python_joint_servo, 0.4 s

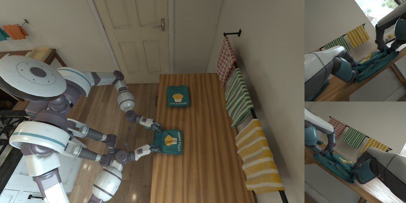R joints 53 52 -72 126 -45 -54 92, 614 -79 805, 68 20 -71, 68 18 71, 0, tips 22 51 151, 30 70 155, 6 68 153. L joints 46 49 -62 126 -45 -51 87, 619 80 803, 70 -18 -69, -67 18 -72, 0, tips 22 -52 151, 30 -71 155, 6 -67 153. Torso joints 435. Base. Camera 738 -410 1886, -15 57 -81, 99 9 -12
right.servo_j([0.933, 0.909, -1.251, 2.206, -0.778, -0.950, 1.613])
right.gripper.move(0.000)
right.move_thumb(0.022, 0.051, 0.151)
right.move_index(0.030, 0.070, 0.155)
right.move_middle(0.006, 0.068, 0.153)
left.servo_j([0.795, 0.859, -1.090, 2.192, -0.794, -0.897, 1.523])
left.gripper.move(0.000)
left.move_thumb(0.022, -0.052, 0.151)
left.move_index(0.030, -0.071, 0.155)
left.move_middle(0.006, -0.067, 0.153)
torso.move(0.435)
base.move(0.000, 0.000, 0.000)

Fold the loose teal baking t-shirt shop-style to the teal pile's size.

right.servo_j([0.921, 0.913, -1.252, 2.217, -0.787, -0.957, 1.611])
right.move_thumb(0.023, 0.063, 0.147)
right.move_index(0.030, 0.057, 0.150)
right.move_middle(0.006, 0.066, 0.152)
left.servo_j([0.781, 0.862, -1.090, 2.200, -0.806, -0.902, 1.524])
left.move_thumb(0.023, -0.063, 0.147)
left.move_index(0.029, -0.059, 0.150)
left.move_middle(0.006, -0.064, 0.152)
